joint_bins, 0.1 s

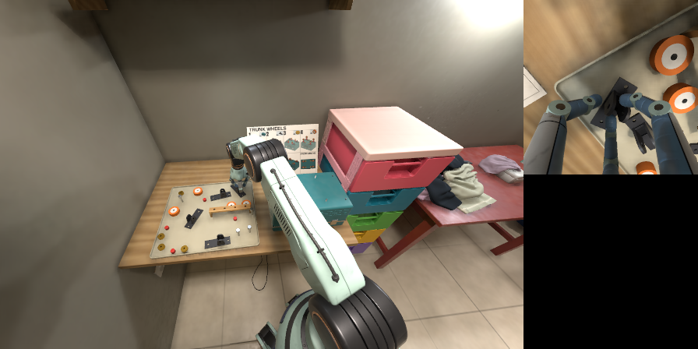R joints 12 61 56 2 56 -105, 628 -139 39, -1 0 -100, -4 100 0, 30, tips 0 -23 146, 20 12 146, -20 12 146. Torso joints 282. Base. Camera 38 160 757, 58 -44 -69, -60 -80 0

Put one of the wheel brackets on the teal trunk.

128 128 128 128 128 128 52 128 130 128 126 127 128 130 127 128 128 128 128 128
